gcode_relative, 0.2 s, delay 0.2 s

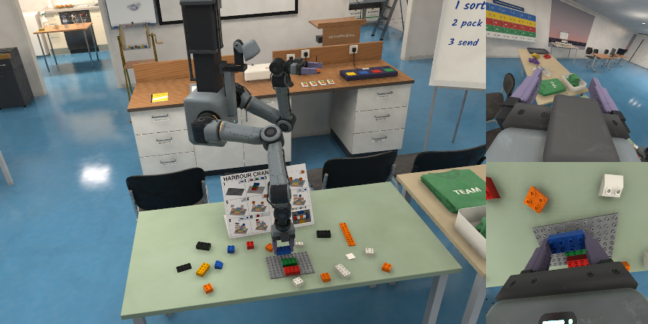R 470 -522 821, 0 0 -100, 91 41 0, 62. L 518 127 1421, 99 -15 2, -15 -99 3, 94. Base. Camera 734 -1808 2014, -27 83 -50, 96 28 -6

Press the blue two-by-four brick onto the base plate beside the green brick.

T1 G91 G1 X1.5 Y2.5 Z-5.1 A0.0 B0.0 C0.0 S52.4
